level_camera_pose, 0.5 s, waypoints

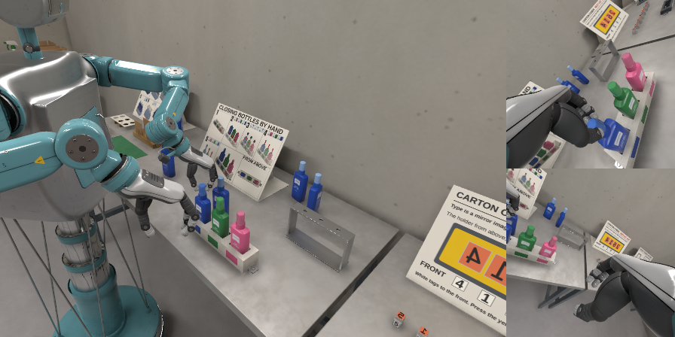R -147 399 451, 0 100 -1, 97 0 25, 48, tips 15 15 125, 21 78 126, 4 78 126. L -135 533 801, 0 100 -1, -97 0 -26, 16, tips 16 -29 124, 22 -61 125, 4 -61 125. Base. Camera 708, 2 50 87, 100 -5 0
R463600363500600499597500525048t500500500i500500500m500500500 L466633450500600499403500474016t500500500i500500500m500500500 B500500500

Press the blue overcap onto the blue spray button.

L466633450500600499403499474029t500507500i501491500m500493500
